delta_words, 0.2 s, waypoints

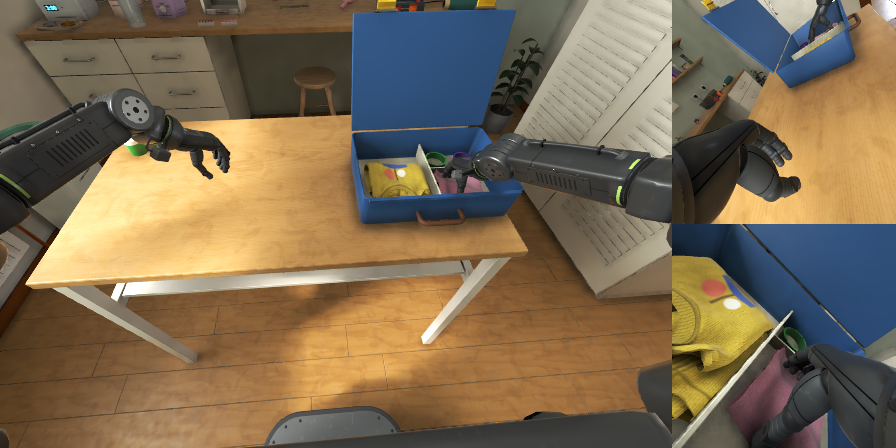R 305 517 531, 0 100 2, -7 -2 100, 81, tips 13 -9 104, 18 86 104, 3 86 105, -11 82 102, -23 81 89. L -273 428 491, 1 100 0, -73 0 -68, 22, tips 12 -22 105, 18 -56 106, 3 -56 105, -11 -57 102, -23 -59 92. Base. Camera 539, 0 79 62, 100 0 0

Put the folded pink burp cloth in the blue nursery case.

R near 2 tipaway 0t500503501i500498501m500503500r500502500l500501500 L right 0 tipaway 0t500500500i500501500m500500500r500500500l500501500 B500500500
